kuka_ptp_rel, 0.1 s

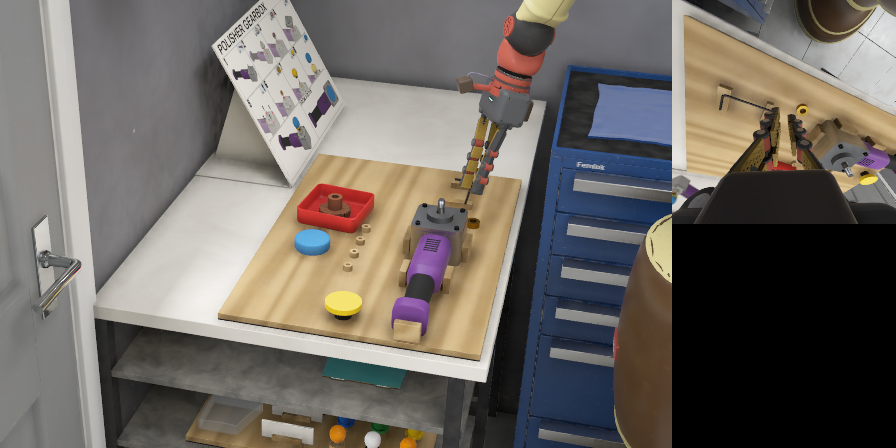R joints 37 15 17 119 32 27 91, 455 -235 78, 22 14 -97, -40 91 4, 12. Torso joints 254. Base. Camera 385 1549 943, 15 -87 -48, -98 -19 2

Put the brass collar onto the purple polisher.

PTP_REL {A1 -1.64, A2 -0.10, A3 0.11, A4 -0.23, A5 -4.35, A6 0.13, A7 -4.81}
